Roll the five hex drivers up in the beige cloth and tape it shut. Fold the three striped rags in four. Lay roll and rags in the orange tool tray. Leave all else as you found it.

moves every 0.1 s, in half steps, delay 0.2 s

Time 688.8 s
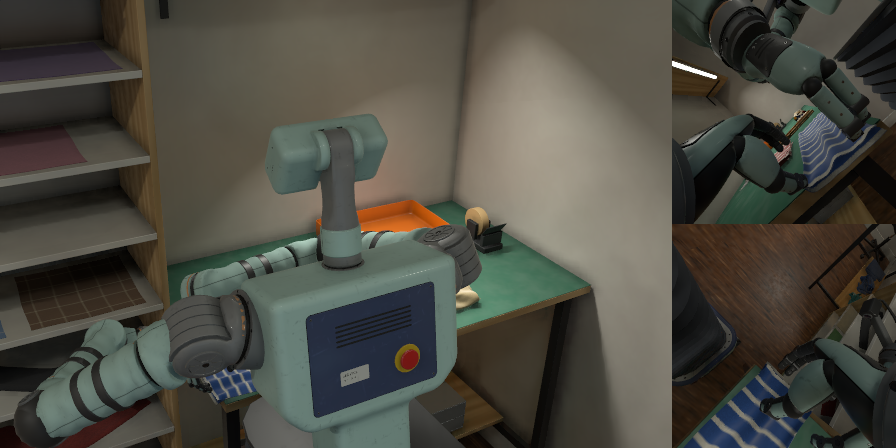C526 R446744562550582527428557460045t513511604i518568605m503568605e502689598 L435744579553579529430561462044t513489605i518432605m503432606e391710489

R503526500 L504524501e520528502
R503524500 L503524500
R506522499 L506522499
R509514501 L510514503
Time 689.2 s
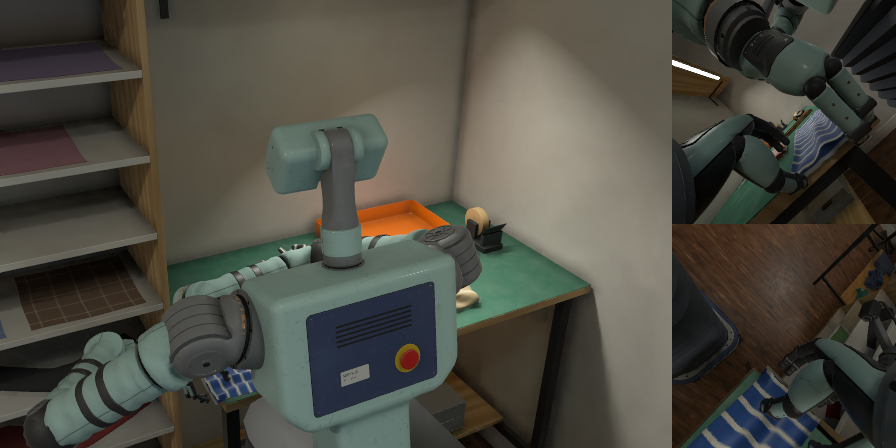C526 R445750562550582527428557460045t513511604i518568605m503568605e502693596 L435750579554579529431562462044t513489605i518432605m503432606e395715489

R511504505 L511504505
R514498508 L513498506
R515496506 L515496506
R515496506 L517496507
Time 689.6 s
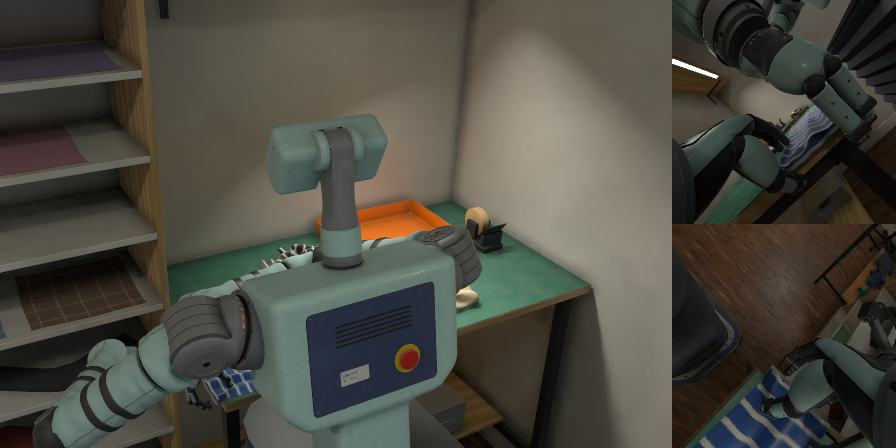C526 R447753562550582527428557460045t513511604i518568605m503568605e504695597 L437753580554579529431561462044t513489605i518432605m503432606e396717490

R515496506 L515496506
R511494505 L512494504
R508492503 L508492503
R504490501 L504490501
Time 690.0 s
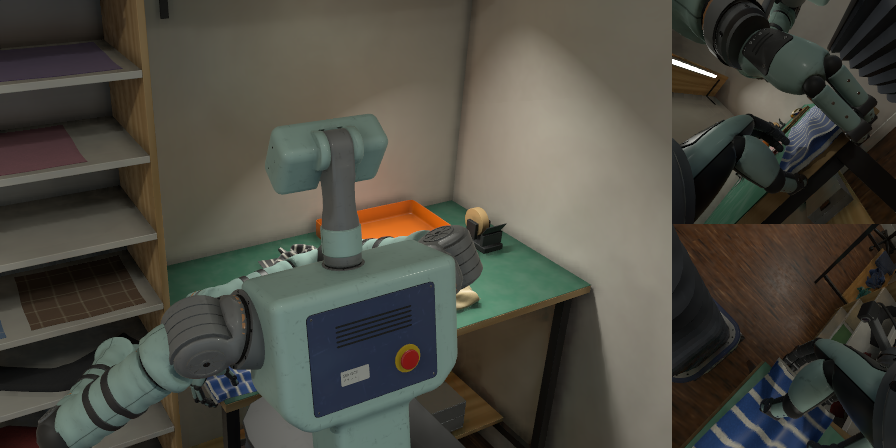C526 R449753564550582528428557460045t513511604i518568605m503568605e506695599 L439753582554579529431561462044t513489605i518432605m503432606e397717492

R503490500 L503488500
R503488500 L503488500
R503488500 L503488500
R503490500 L503490500
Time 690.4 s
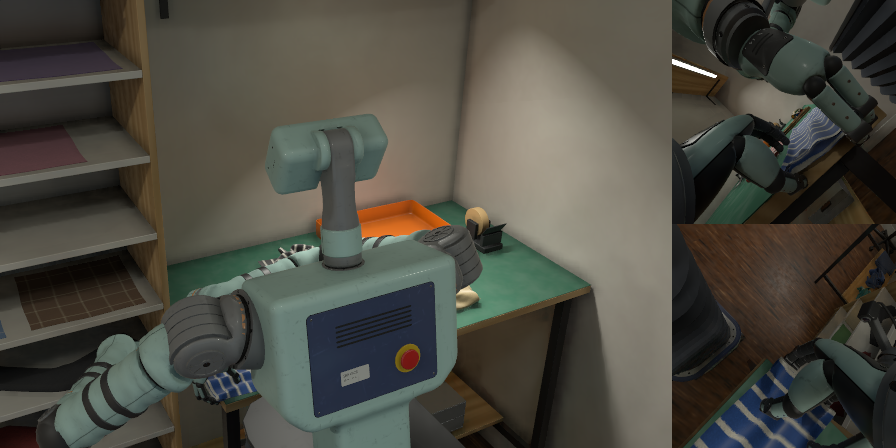C526 R450751564550582528428557460045t513511604i518568605m503568605e506693600 L440751582554579529431561462044t513489605i518432605m503432606e396717492

R503492500 L503492500
hold
R503496500
hold
